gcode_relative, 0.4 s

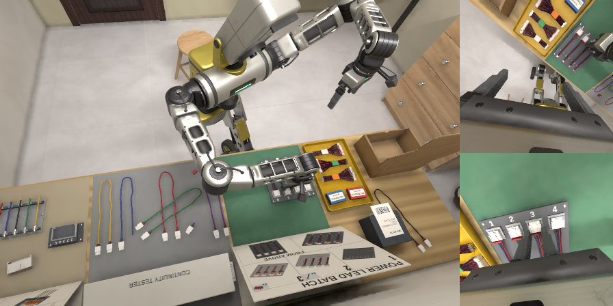R 463 -22 36, 0 0 -100, -42 -91 0, 21. L 366 226 306, 0 0 -100, 0 -100 0, 110. Base. Camera 544 -455 914, -33 34 -88, 61 79 8

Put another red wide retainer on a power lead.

T1 G91 G1 X-11.4 Y5.2 Z0.9 A0.5 B0.9 C0.0 S0.0
M100 (base) 0.3 -0.1 0.0
